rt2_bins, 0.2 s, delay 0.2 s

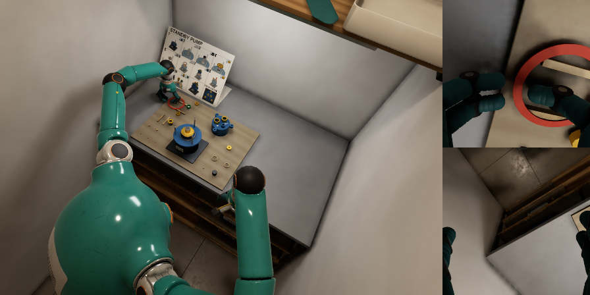R 325 -180 359, 0 0 -100, 0 100 0, 126, tips 0 -75 146, 12 74 147, -12 74 147. L 453 646 16, 0 -1 -100, 68 -73 1, 20, tips 0 20 130, 12 -18 130, -12 -18 130. Base. Camera 72 -377 1145, 36 45 -82, 87 -49 11

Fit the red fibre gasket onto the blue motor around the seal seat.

0 128 128 128 128 128 128 0 128 128 128 128 128 128 128 128 128 128 128 128 128 128 128 233 128 126 128 128 130 128 128 130 128 128 128 128
